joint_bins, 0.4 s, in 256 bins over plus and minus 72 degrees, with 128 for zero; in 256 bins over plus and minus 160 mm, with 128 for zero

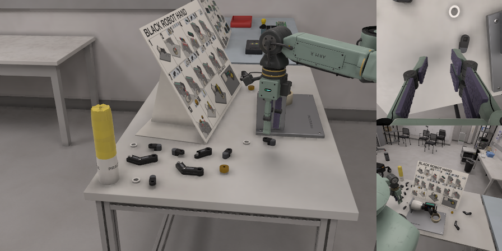R joints -114 101 76 124 74 95 -12, 472 297 92, 1 0 -100, 1 -100 0, 38. Torso joints 619. Base. Camera 158 1365 609, 43 -79 -43, -88 -47 -2

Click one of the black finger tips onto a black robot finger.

128 128 128 128 128 128 128 81 128 122 111 123
